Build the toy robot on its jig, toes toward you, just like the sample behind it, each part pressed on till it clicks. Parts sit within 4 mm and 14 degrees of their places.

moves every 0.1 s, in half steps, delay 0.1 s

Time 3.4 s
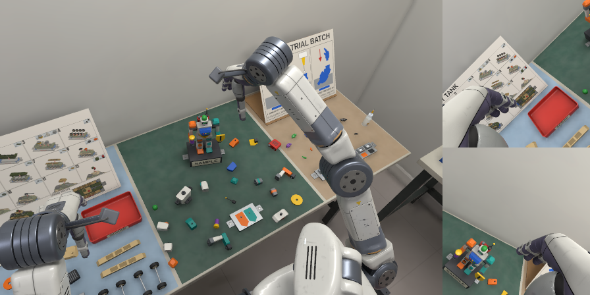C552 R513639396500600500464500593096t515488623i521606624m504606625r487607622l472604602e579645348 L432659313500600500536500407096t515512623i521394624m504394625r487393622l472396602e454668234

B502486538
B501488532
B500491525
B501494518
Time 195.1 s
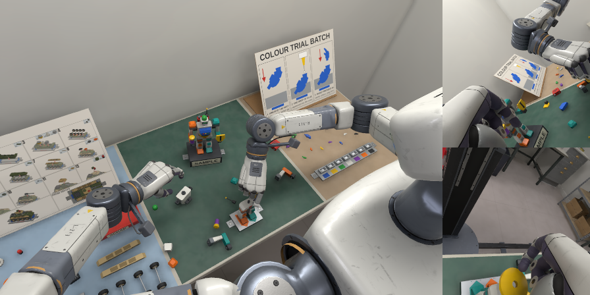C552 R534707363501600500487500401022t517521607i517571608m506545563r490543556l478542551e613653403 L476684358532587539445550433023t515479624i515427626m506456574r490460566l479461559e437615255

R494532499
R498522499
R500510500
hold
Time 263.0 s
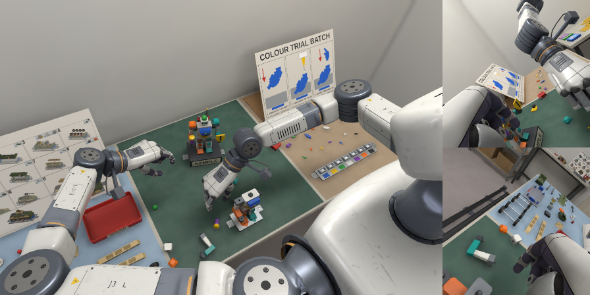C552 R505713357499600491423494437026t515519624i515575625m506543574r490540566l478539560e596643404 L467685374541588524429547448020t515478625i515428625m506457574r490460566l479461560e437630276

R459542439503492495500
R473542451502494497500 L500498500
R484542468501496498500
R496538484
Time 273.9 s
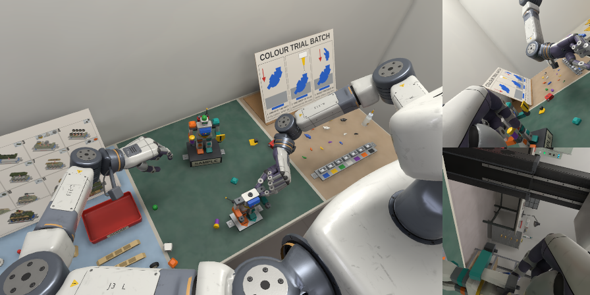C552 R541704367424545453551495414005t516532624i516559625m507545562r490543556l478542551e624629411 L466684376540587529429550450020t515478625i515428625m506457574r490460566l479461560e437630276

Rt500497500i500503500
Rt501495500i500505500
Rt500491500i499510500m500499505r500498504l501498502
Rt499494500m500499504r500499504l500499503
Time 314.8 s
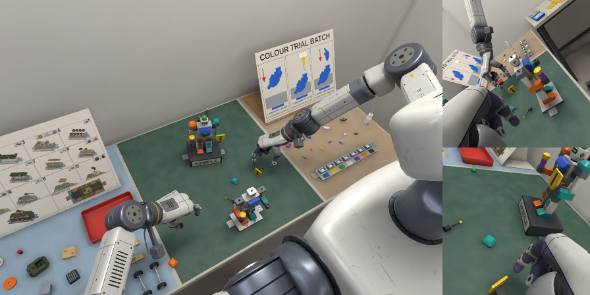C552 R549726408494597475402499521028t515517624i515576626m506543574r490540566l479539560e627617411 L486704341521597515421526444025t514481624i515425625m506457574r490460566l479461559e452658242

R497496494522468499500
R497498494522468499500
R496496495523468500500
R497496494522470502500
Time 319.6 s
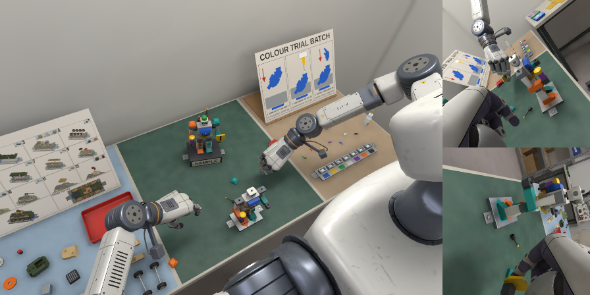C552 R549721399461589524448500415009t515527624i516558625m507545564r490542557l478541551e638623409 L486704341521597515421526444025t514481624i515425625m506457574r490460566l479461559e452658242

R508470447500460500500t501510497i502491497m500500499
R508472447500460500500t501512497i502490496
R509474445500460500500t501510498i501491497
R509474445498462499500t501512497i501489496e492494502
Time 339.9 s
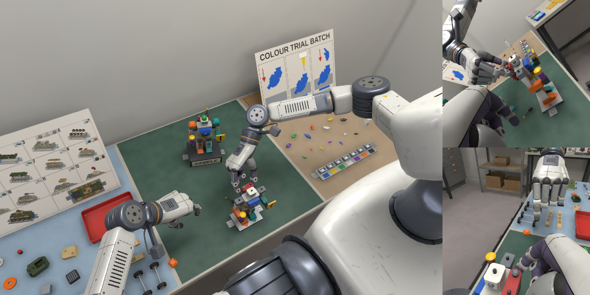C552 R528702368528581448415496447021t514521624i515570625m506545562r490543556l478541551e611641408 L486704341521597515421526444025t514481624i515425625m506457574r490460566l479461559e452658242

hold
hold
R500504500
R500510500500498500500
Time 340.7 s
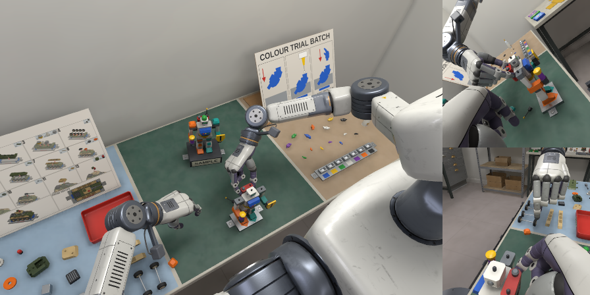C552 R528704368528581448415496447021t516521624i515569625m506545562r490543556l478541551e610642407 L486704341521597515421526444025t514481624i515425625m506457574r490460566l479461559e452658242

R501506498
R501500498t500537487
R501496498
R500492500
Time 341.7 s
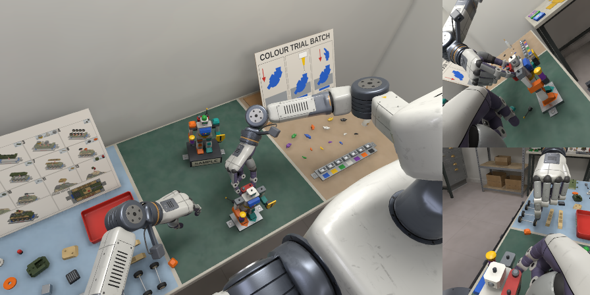C552 R528703368529581448415496447023t514520624i514571626m506545562r490543556l478541551e611642408 L486704341521597515421526444025t514481624i515425625m506457574r490460566l479461559e452658242

Rt500495500i500504500
Rt500490499i500512499m500499505r500498503l500499501
Rt501492500i501510500m500498507r500497504l501498505
Rt501496500i501506500m500499508r500498506l500499504
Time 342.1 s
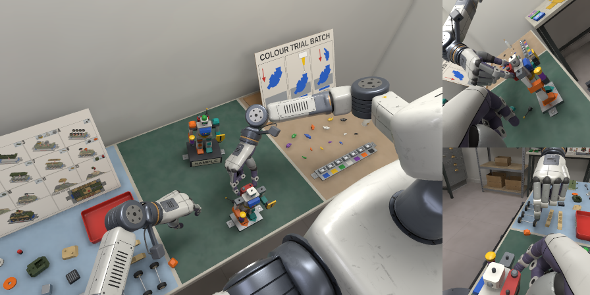C552 R528703368528581448415496447035t514513624i514580625m506544565r490542558l478541552e611642408 L486704341521597515421526444025t514481624i515425625m506457574r490460566l479461559e452658242

hold
Rt500499501i500503501l500500502
Rt500491501i500510500m500500501r500500502l501499502
Rt500483500i500518499m500500502r500500502l501499503
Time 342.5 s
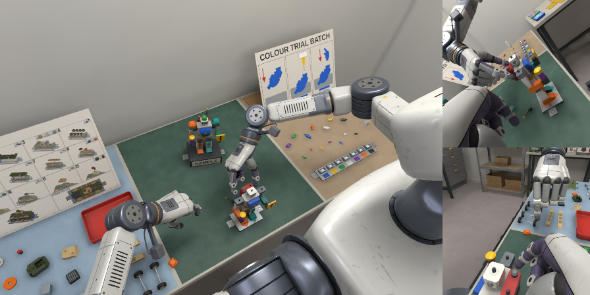C552 R528703368528581448415496447040t515509625i515585626m506544571r490540563l478540556e611642408 L486704341521597515421526444025t514481624i515425625m506457574r490460566l479461559e452658242

Rt500481498i500518497m500500503r500500502
Rt500486498i500512498r500500502
Rl500500501
Rr500500501
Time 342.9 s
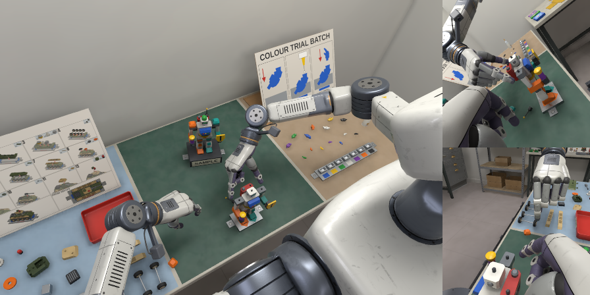C552 R528703368529581448415496447071t515489623i515605624m506543574r490540565l479539559e611642408 L486704341521597515421526444025t514481624i515425625m506457574r490460566l479461559e452658242

hold
Rt500505502i500490502
R497490505t500516501i500483500
R494478510i500485497
R490464517i500488489
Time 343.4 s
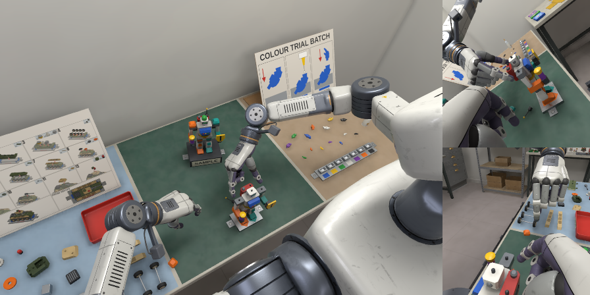C552 R528701369528581448415496447057t514496625i515591625m506544574r490540566l478539559e611641408 L486704341521597515421526444025t514481624i515425625m506457574r490460566l479461559e452658242

R490456522502500501500i501488484
R486468524510494506500t500500497i501489487e489472507
R483492520521486512500t501506493i502490493e481474505
R486524512526482515500t501511484i500498498
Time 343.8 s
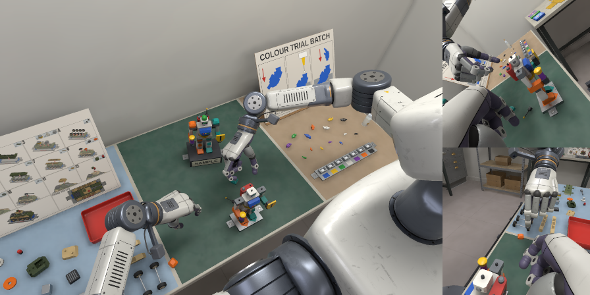C552 R525695373527584453417496444040t515505624i516576608m506544574r490540566l478539559e610637409 L486704341521597515421526444025t514481624i515425625m506457574r490460566l479461559e452658242

R489548507525482517500t501510484i501495500
R494566503526482520500t500509489i500497500
R495570501526482520500t500509496
R496574500526482520500t500504499i501494499m500500499r500500499e492520493
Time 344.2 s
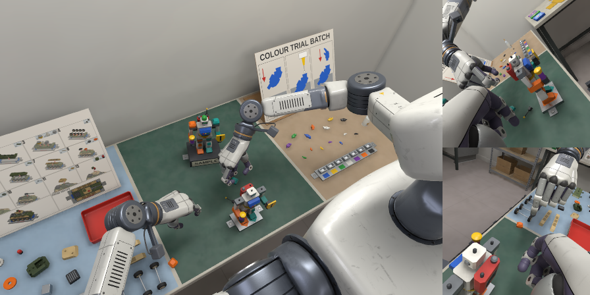C552 R523706376520594474426497433024t516518607i517570608m506544574r490540566l478539559e607638408 L486704341521597515421526444025t514481624i515425625m506457574r490460566l479461559e452658242

R495576497524484521500i500499500m500500501r500500501e495522492
R497574498523484520500t501501500i500501500m500500501
R497570498520484521500t500502500i499502500m500500501r500500501
R498560499516488516500i500501500
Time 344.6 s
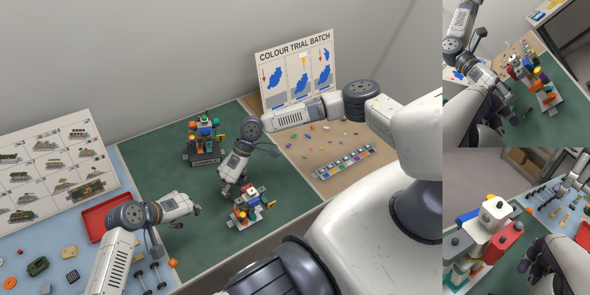C552 R521722376508599492435499424020t517522607i517569608m506543575r490540566l478539559e606643406 L486704341521597515421526444025t514481624i515425625m506457574r490460566l479461559e452658242

R500550500512492512500t500501500
R500536500
R500526500
R500512500
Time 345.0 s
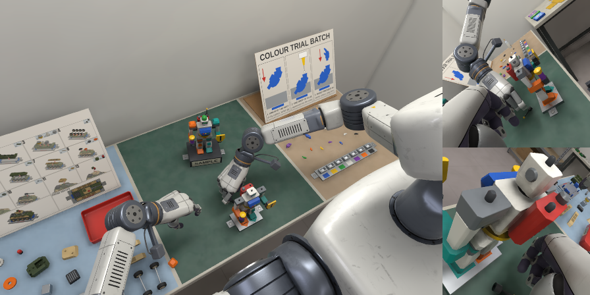C552 R521732376501600499439500420018t517523607i517570607m506543575r490540567l478539559e606650404 L486704341521597515421526444025t514481624i515425625m506457574r490460566l479461559e452658242

R500504500
hold
hold
R501528498t500505500i500495500e494510494
R501552498502500501500e491524488
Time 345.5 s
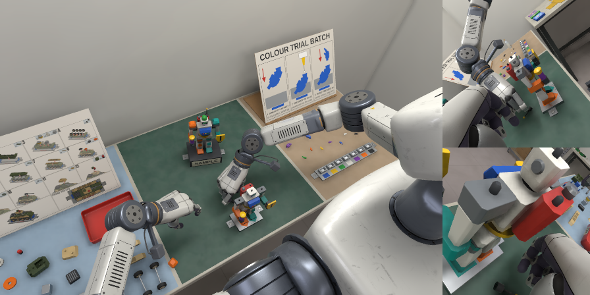C552 R521733376501600499439500421018t517524607i517570607m506543575r490540567l478539559e606651403 L486704341521597515421526444025t514481624i515425625m506457574r490460566l479461559e452658242

R501550498t501504500e492528486
R500530500t500502500e494518490
R500518500t500501499i500496499m500500499r500500499e497510494
R500510500t500501500i500499500
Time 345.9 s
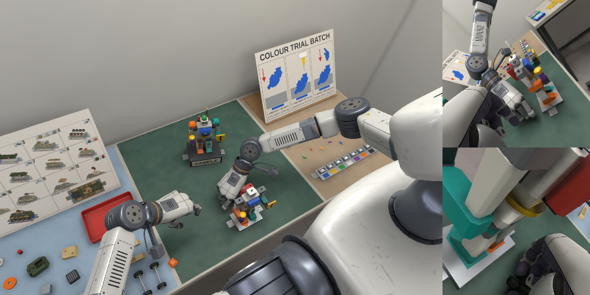C552 R521742376501600500439500421011t517529607i517565608m506543575r490540566l478539559e604655401 L486704341521597515421526444025t514481624i515425625m506457574r490460566l479461559e452658242

Rt501503498i501495498m500500499r500500499
Rt501505498i501495498m500500497r500500497l501501497
Ri501496499
Rt500498501i499504502m500500502r500500501l500500501
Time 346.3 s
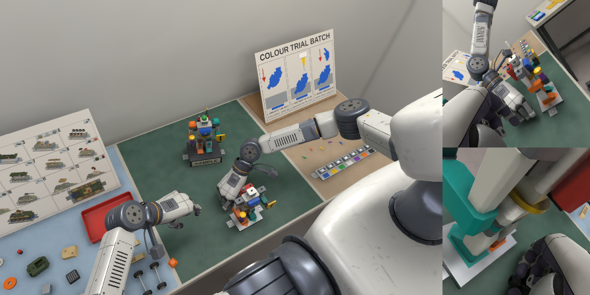C552 R521743376501600500439500421004t518532605i519560606m506543572r490540564l479539558e604656400 L486704341521597515421526444025t514481624i515425625m506457574r490460566l479461559e452658242

Rt500502502i500498503l500499503
Ri500498502
hold
Ri500495500
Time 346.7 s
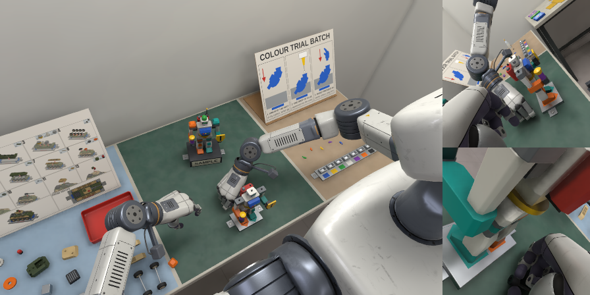C552 R521743376501600500439500421002t518534607i519559608m506543574r490540566l479539560e604656401 L486704341521597515421526444025t514481624i515425625m506457574r490460566l479461559e452658242

R502504501t500500499i500498499m500500499
Rt500504498i500496498m500500497r500500498l500501498
Rt500507496i501494497r500500497l501500497
Rm500500497l501501497
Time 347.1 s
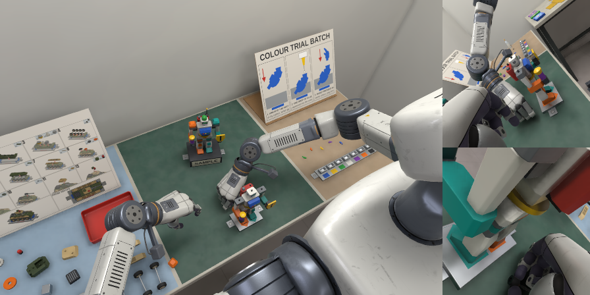C552 R521743376501600500439500421001t518535606i518558607m506543573r490540565l478539559e604656401 L486704341521597515421526444025t514481624i515425625m506457574r490460566l479461559e452658242

Rt501507497i501493497m500500497r500500497l501501497
Rm500500497r500500497
Rm500500497l500500498
Rm500500497r500500497l500500498
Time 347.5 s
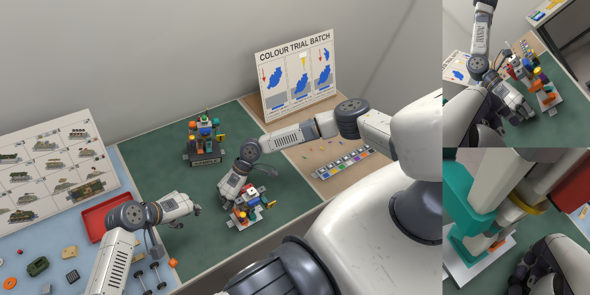C552 R521743376501600500439500421000t518536606i519557607m506543569r490540561l479540555e604656400 L486704341521597515421526444025t514481624i515425625m506457574r490460566l479461559e452658242

hold
R502502501m500500497r500501497l500501498
R502492501
R502476501
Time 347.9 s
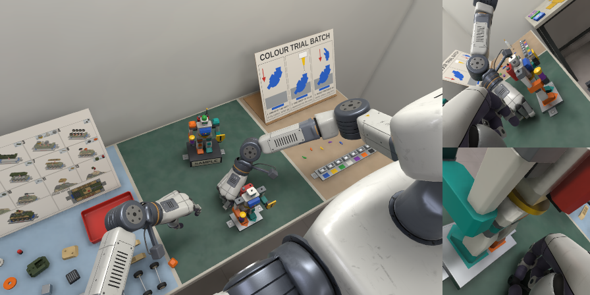C552 R521743376501600500439500421000t518536606i519557607m506543565r490541558l478541553e604656401 L486704341521597515421526444025t514481624i515425625m506457574r490460566l479461559e452658242

R501458503m500501498r500501498l500501498
R507446509499498502500
R526452527497488501500e528472516
R546464544498480499500m500501499r499502499e533474515
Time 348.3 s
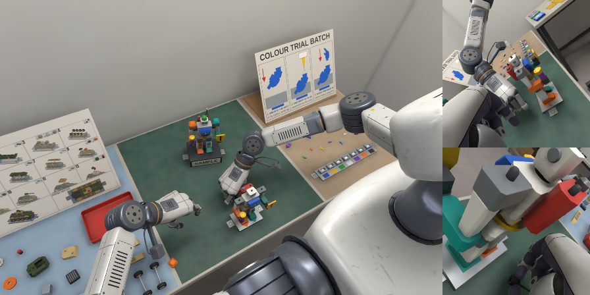C552 R522734377500600500441500420000t518536606i519557607m506544563r490542556l478542551e606652403 L486704341521597515421526444025t514481624i515425625m506457574r490460566l479461559e452658242

R553480543498472499500e529484510
R552496533498466499500e519494504
R548502526498462499500e509498501
R540502519498462499500e500498500
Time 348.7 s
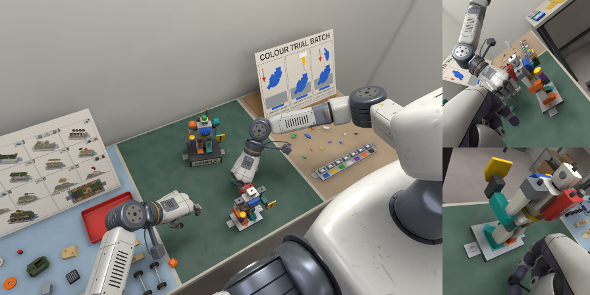C552 R532730385501600499456499410001t518536606i519557607m506545562r490543556l478542551e612648405 L486704341521597515421526444025t514481624i515425625m506457574r490460566l479461559e452658242

R537504515500462500500e497498501
R537506512500462500500e495498501
R533506510501464498500
R530504508499464497500
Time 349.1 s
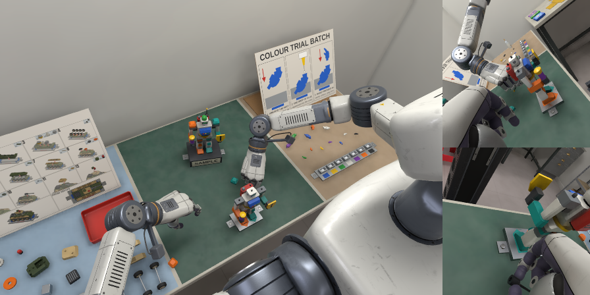C552 R542731389500600499487499401001t518536606i519557607m506545562r489543556l478542551e613648406 L486704341521597515421526444025t514481624i515425625m506457574r490460566l479461559e452658242

R528504507498462499500
R528506507500462500500
R527506505501462498500
R526506504501464498500
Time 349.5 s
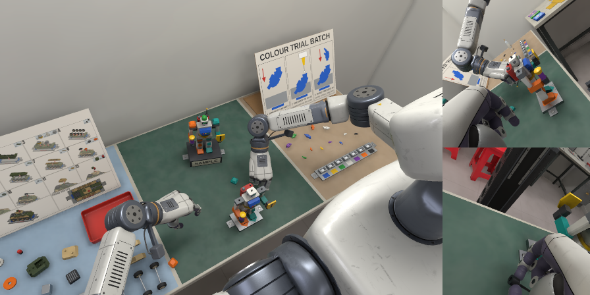C552 R548732390501600499515499401001t518536606i519557607m506545562r489543556l478542551e611648405 L486704341521597515421526444025t514481624i515425625m506457574r490460566l479461559e452658242

R524506503500464500500e487490502
R522508502500464500500
R521508501500462500500
R521508501501462498500
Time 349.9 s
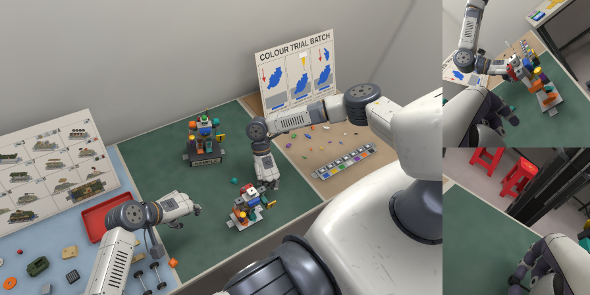C552 R552733391501600499538499407001t518536606i519557607m506545562r489543556l478542551e608646406 L486704341521597515421526444025t514481624i515425625m506457574r490460566l479461559e452658242

R519510500501462498500
R518514497500464500500
R514524496500470500500
R511532497500478500500
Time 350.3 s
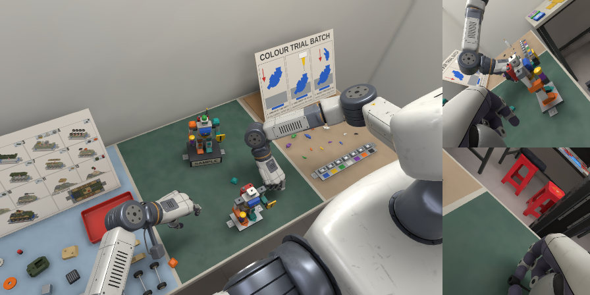C552 R557736391501600500564499423001t518536606i519557607m506545562r489543556l478542551e606647405 L486704341521597515421526444025t514481624i515425625m506457574r490460566l479461559e452658242

R505530499
R502522501
R500514500501500498500
hold
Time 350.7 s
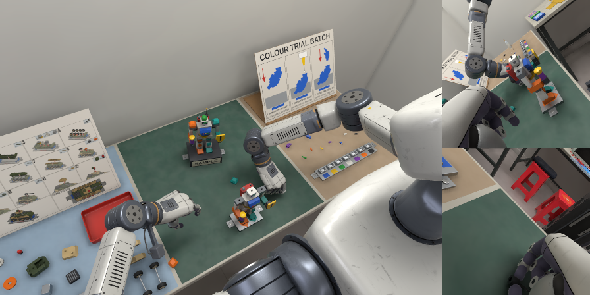C552 R558742390502600500569499428001t518536606i519557607m506545562r489543556l478542551e604650403 L486704341521597515421526444025t514481624i515425625m506457574r490460566l479461559e452658242

R500500500500500500500
hold
Rt501505498i501495498
Rt500502499i500498499
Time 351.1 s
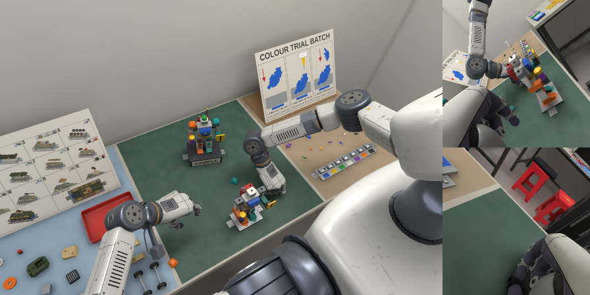C552 R558742390502600500570499428001t518536606i519557607m506545562r489543556l478542551e603650403 L486704341521597515421526444025t514481624i515425625m506457574r490460566l479461559e452658242

Rt500499500i500501500
Rt500497500i500503500
Rt500495500i500505499
Rt499490501i498511499m500499505r500498504l500498504
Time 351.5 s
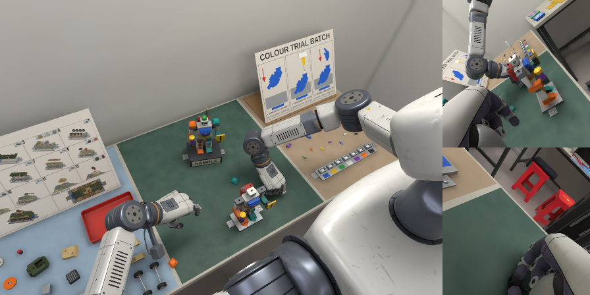C552 R558742390502600500569499428004t518533606i518560607m506545562r489543556l478542551e603650403 L486704341521597515421526444025t514481624i515425625m506457574r490460566l479461559e452658242

Rt500492501i499508500m500498507r500499504l500499503
Rt499496500i499505501m500499508r500498507l501498506
Rm500500506r500500504
R500498500m500500505r500500503l500500503
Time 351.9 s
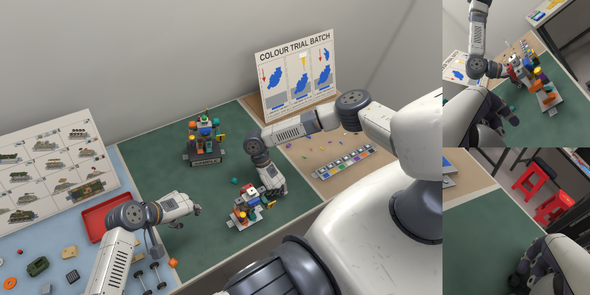C552 R558742390502600500569499428016t517525606i517569607m506543570r490541561l478540556e603650403 L486704341521597515421526444025t514481624i515425625m506457574r490460566l479461559e452658242

Rr500500502l500500502
Rr500500502
hold
Rr500500501l501500501
Rr500499501
R500498500t500499500i500501500e496492502
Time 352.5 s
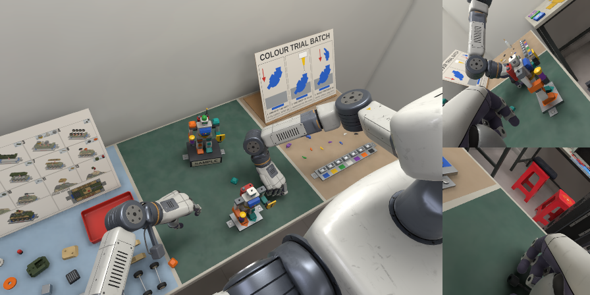C552 R558742390502600500569499428016t517525606i517569608m506543574r490541565l479539559e603650403 L486704341521597515421526444025t514481624i515425625m506457574r490460566l479461559e452658242

R500486500r500499501
R500472500
R500456500503500499500t500499500
R499444502508500495500
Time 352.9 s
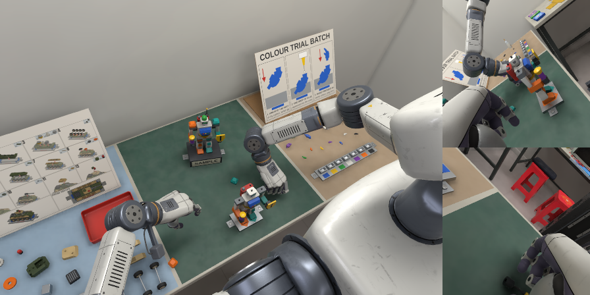C552 R558738390502600500569499428017t517524606i517570608m506543574r490540566l479539559e604648404 L486704341521597515421526444025t514481624i515425625m506457574r490460566l479461559e452658242

R498452499515502486500
R498468499524504479500
R501484498529506475500e457482498
R500492500530506476500
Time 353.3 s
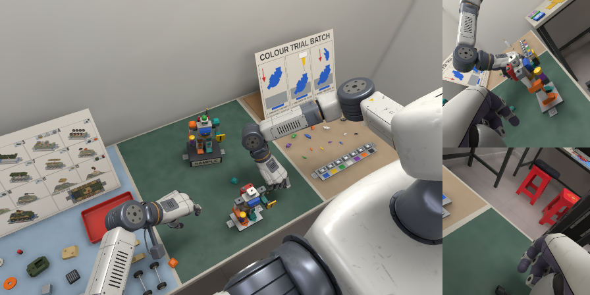C552 R558729391511599511568501427018t517524606i517570608m506543574r490540566l479539559e602642406 L486704341521597515421526444025t514481624i515425625m506457574r490460566l479461559e452658242

R500506500528504477500
R500518500524504479500
R501524498514502488500
R500522500
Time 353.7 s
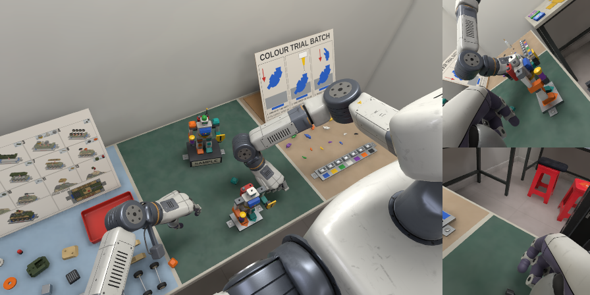C552 R559731391529590531566505425018t517524606i517570608m506543574r490540566l479539559e592642404 L486704341521597515421526444025t514481624i515425625m506457574r490460566l479461559e452659242

R500514500
R500506500500500500500
hold
hold
R499526497t501505500i501495500
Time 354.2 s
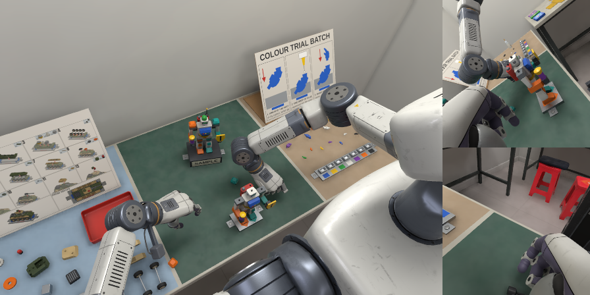C552 R559733392530590532566505425018t517524606i517570608m506543574r490540566l479539559e591644402 L486704341521597515421526444025t514481624i515425625m506457574r490460566l479461559e452659242

R499550497498502499500
R501548498i500496500
R500532500500500500500t500502500
R501518498t500499499i500498499
